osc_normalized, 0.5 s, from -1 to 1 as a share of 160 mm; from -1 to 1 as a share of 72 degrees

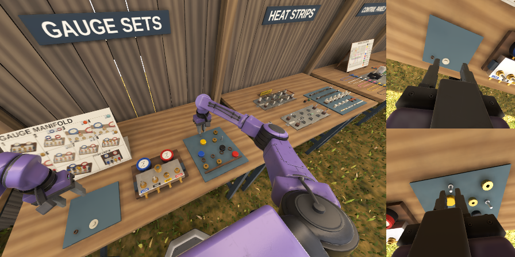R 606 -297 62, 0 0 -100, 3 -100 0, 22. L 427 305 143, 0 0 -100, 19 -98 0, 50. Base. Camera 124 -32 644, 64 -28 -72, -40 -92 0

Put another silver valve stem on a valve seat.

[-0.004, 0.002, -0.109, 0.000, 0.000, 0.000, 0.54, 0.000, 0.000, 0.000, 0.000, 0.000, 0.000, -0.06, 0.000, 0.000, 0.000]
